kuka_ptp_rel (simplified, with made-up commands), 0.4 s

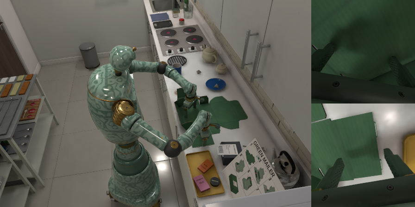R joints 67 43 -70 92 106 -105 79, 496 -228 36, 0 9 -100, 0 -100 -9, 80. L joints 75 16 -87 80 103 -102 50, 491 54 15, 1 -1 -100, -71 -70 0, 110. Torso joints 380. Base. Camera 161 -1229 1273, 5 75 -66, 99 -14 -8

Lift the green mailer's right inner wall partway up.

R: PTP_REL {A1 -1.44, A2 -1.12, A3 -0.01, A4 -1.77, A5 -2.16, A6 1.72, A7 -1.54}
L: PTP_REL {A1 0.01, A2 0.03, A3 -0.01, A4 0.07, A5 0.00, A6 -0.01, A7 0.05}
L: GRIP(110.0)
